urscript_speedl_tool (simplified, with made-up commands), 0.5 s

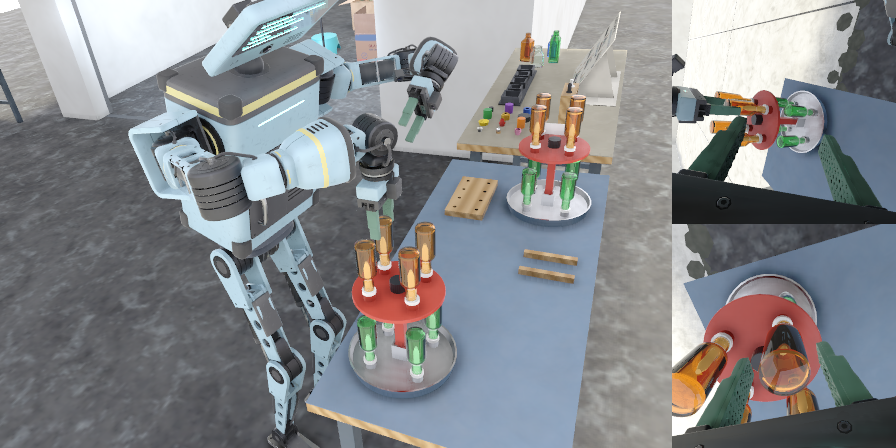R 27 659 1002, 1 100 0, 45 -1 89, 60. L 116 584 1307, -50 56 -66, 23 82 52, 69. Base. Camera 995, -6 54 84, 99 11 0

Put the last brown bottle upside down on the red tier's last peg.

right: speedl(in_tool([0.000, 0.001, -0.215, 0.00, 0.00, 0.00]), a=5)
right: rq_move(1)
left: speedl(in_tool([0.000, 0.000, 0.000, 0.00, 0.00, 0.00]), a=5)
left: rq_move(0)
set_base([0.000, 0.000, 0.000])
